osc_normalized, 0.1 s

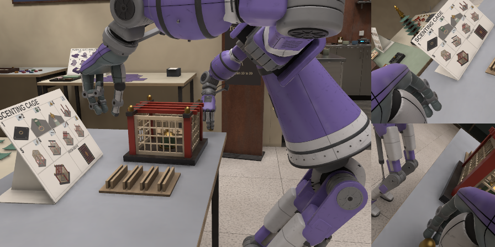R 283 -538 43, 0 0 -100, 0 100 0, 12, tips 15 32 124, 24 59 126, 7 60 126, -10 40 60. L 397 380 322, 0 0 -100, -91 42 0, 24, tips 15 -27 125, 24 -66 125, 6 -66 125, -10 -40 66. Base. Camera 109 1093 481, 17 -95 -25, -99 -17 -2

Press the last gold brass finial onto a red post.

[0.000, 0.000, 0.122, 0.000, 0.000, 0.000, 1.00, 0.000, 0.000, 0.000, 0.000, 0.000, 0.000, 0.000, 0.000, 0.000, 0.000, 0.003, -0.010, 0.000, 0.000, 0.000, 0.000, 0.000, 0.000, 0.50, 0.000, 0.000, 0.000, 0.000, 0.000, 0.000, 0.000, 0.000, 0.000, 0.000, 0.000, 0.000, 0.000, 0.000, 0.000]
